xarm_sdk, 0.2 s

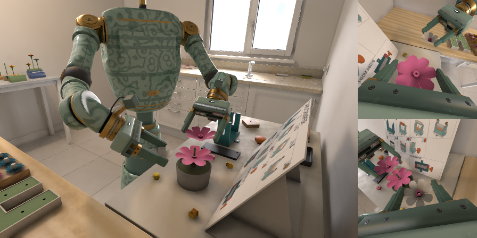R 649 -168 1013, 30 78 -55, 93 -37 -1, 70. L 602 -23 1017, 41 -71 -58, -86 -50 0, 96. Base. Camera 1053 -338 1281, -82 44 -38, 46 89 2
right.set_servo_cartesian([648.7, -168.1, 1012.5, -179.2, -56.4, 68.0])
right.set_gripper_position(538)
left.set_servo_cartesian([602.5, -23.1, 1016.7, 179.9, -54.7, -59.8])
left.set_gripper_position(745)
base.move(0.0, 0.0, 0.0)

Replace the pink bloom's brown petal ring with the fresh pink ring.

right.set_servo_cartesian([648.7, -168.0, 1012.5, -179.2, -56.4, 67.9])
right.set_gripper_position(535)
left.set_servo_cartesian([610.8, -45.2, 1002.1, 180.1, -54.6, -60.2])
left.set_gripper_position(742)
base.move(-0.1, 0.0, 0.0)
